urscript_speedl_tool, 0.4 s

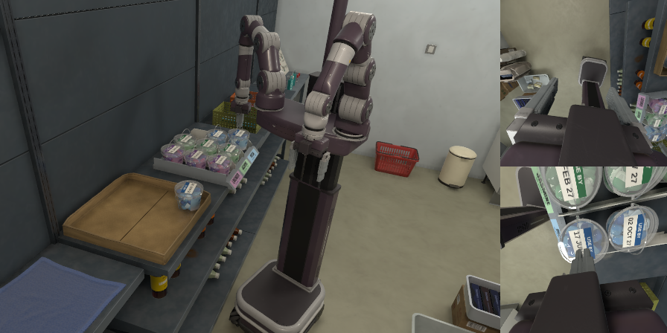R 8 738 1763, 0 100 0, -95 0 30, 3. L 227 562 1009, 0 100 0, -79 0 61, 94. Base. Camera 905, 4 49 87, 100 -9 0

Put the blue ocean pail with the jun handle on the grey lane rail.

speedl(in_tool([-0.005, 0.004, 0.054, 0.00, 0.00, 0.00]), a=5) # right
rq_move(255) # right
speedl(in_tool([0.000, -0.001, 0.000, 0.00, 0.00, 0.00]), a=5) # left
rq_move(0) # left
set_base([0.000, 0.000, 0.000])
